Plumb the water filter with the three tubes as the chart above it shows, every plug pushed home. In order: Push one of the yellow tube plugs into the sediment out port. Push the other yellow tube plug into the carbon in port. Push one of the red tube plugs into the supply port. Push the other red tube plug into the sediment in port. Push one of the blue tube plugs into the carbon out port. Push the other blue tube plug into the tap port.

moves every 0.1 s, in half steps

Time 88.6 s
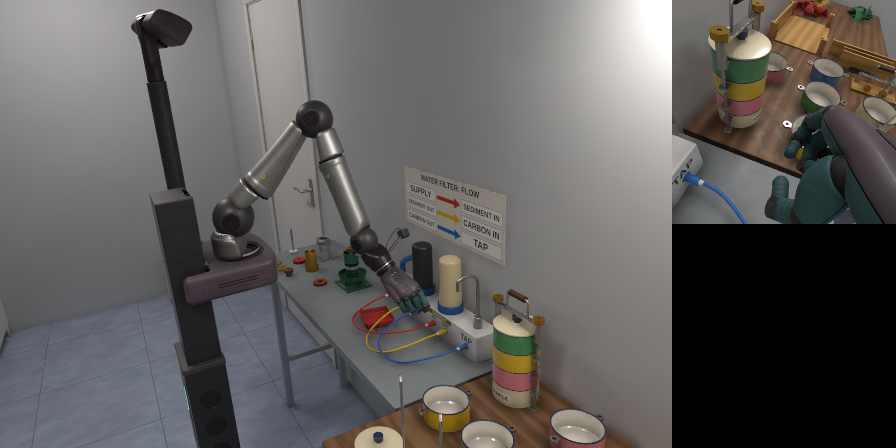C519 R544669562537591517543500410010t517529607i517565608m506543574r490540566l478539559e482542595

R498498500
hold
hold
hold
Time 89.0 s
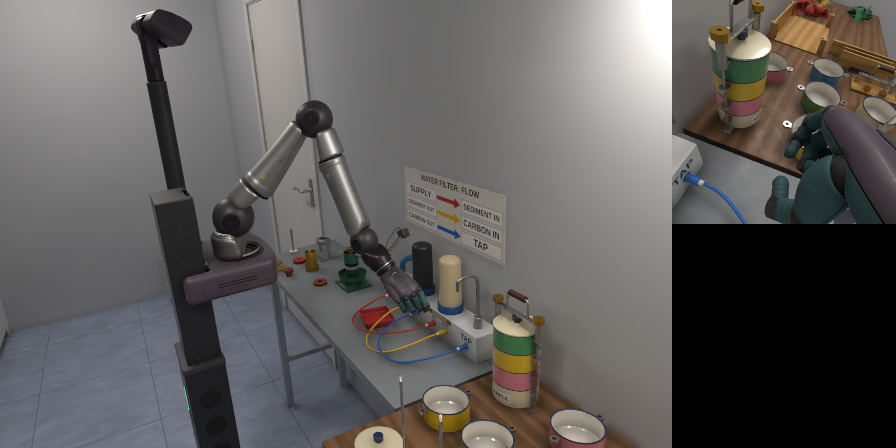C519 R544669562537591517543500410010t517529607i517565608m506543574r490540566l478539559e482542595

done
